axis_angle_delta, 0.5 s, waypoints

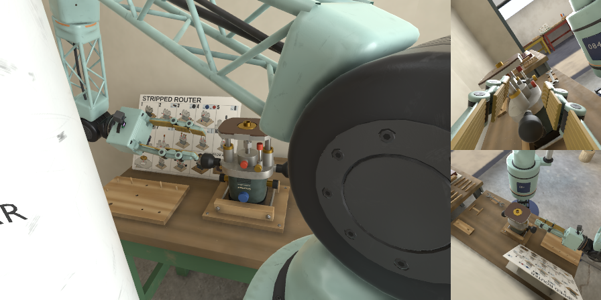R 572 104 976, -56 -83 -8, -59 46 -66, 60. Base. Camera -82 164 1276, 87 -20 -45, -25 -97 -6

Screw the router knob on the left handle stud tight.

position: 1.9 -2.6 -5.5; rotation: 0.20 0.96 0.22 12.7
base: 0.0 0.0 0.0
